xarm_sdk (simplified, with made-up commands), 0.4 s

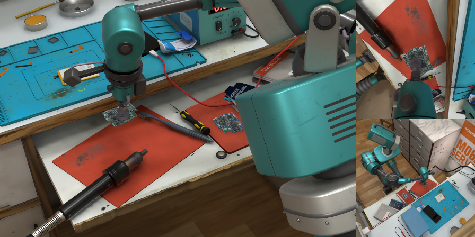R 455 176 93, 14 8 -99, 99 0 14, 0. Camera -422 440 772, 73 -32 -61, -44 -89 -7
arm.set_servo_cartesian([454.8, 175.5, 93.3, 171.8, -4.8, 90.5])
arm.set_gripper_position(0)

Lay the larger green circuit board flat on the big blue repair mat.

arm.set_servo_cartesian([514.3, 117.6, 138.5, 162.9, -12.8, 81.7])
